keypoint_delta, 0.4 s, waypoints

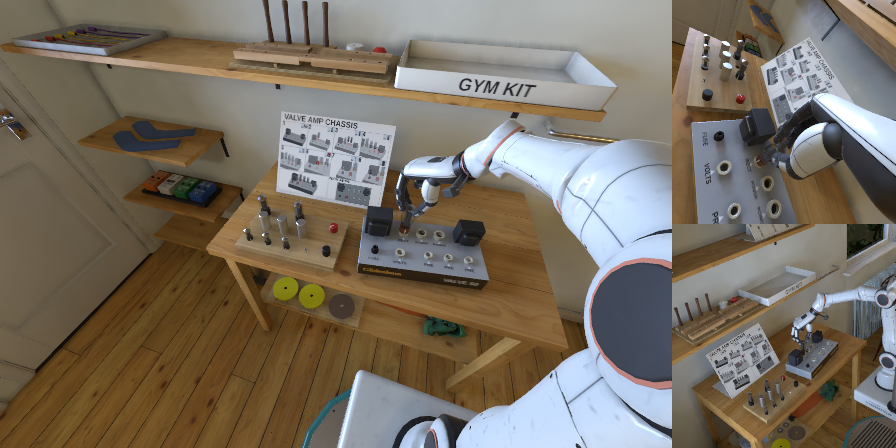R 213 502 528, -1 100 6, -59 -6 80, 17, tips 21 47 176, 34 84 179, 8 87 178, -14 61 79, -31 59 72. Base. Head 19 47. Camera 679, 0 73 68, 100 0 0

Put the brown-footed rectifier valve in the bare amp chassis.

R500500500502500495497499502t500498500i500503500m500502500r500500499l501500501 B500500500 E500500
